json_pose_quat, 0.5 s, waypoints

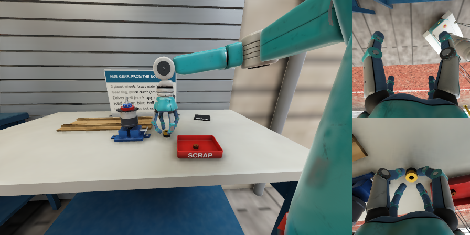R 460 -338 31, -1 0 -100, -96 27 1, 37, tips 0 -25 123, 25 0 123, 0 25 123, -25 0 123. L 471 249 131, 0 0 -100, 0 -100 0, 126, tips 0 73 123, 73 0 123, 0 -73 123, -73 0 123. Base. Head -46 18. Camera 142 -67 216, 66 -68 -32, -72 -70 0
{"right": {"position": [0.460, -0.338, 0.031], "rotation": [0.001, 0.604, -0.797, -0.003], "gripper": 0.037, "thumb": [0.000, -0.025, 0.123], "index": [0.025, 0.000, 0.123], "middle": [0.000, 0.025, 0.123], "ring": [-0.025, 0.000, 0.123]}, "left": {"position": [0.471, 0.249, 0.131], "rotation": [0.000, 1.000, 0.000, -0.001], "gripper": 0.126, "thumb": [0.000, 0.073, 0.123], "index": [0.073, 0.000, 0.123], "middle": [0.000, -0.073, 0.123], "ring": [-0.073, 0.000, 0.123]}, "base": [0.000, 0.000, 0.000], "head": [-0.798, 0.320]}

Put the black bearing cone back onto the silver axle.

{"right": {"position": [0.460, -0.338, 0.013], "rotation": [0.001, 0.599, -0.801, -0.002], "thumb": [0.000, -0.025, 0.124], "ring": [-0.026, 0.000, 0.123]}, "left": {"rotation": [0.000, 1.000, 0.000, 0.000]}, "base": [0.000, 0.000, -0.001], "head": [-0.783, 0.327]}
